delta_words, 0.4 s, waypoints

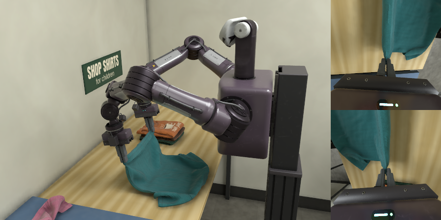R -91 613 1398, 19 98 -6, -93 20 30, 5. L -188 612 1113, 18 98 -7, 93 -20 -32, 3. Base. Camera 1539, -1 35 94, 100 4 0

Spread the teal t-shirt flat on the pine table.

R left 30 down 30 away 10 tipaway 1 tipleft 2 open 2 L left 30 down 30 away 10 tipaway 1 tipleft 2 close 3 B500500500
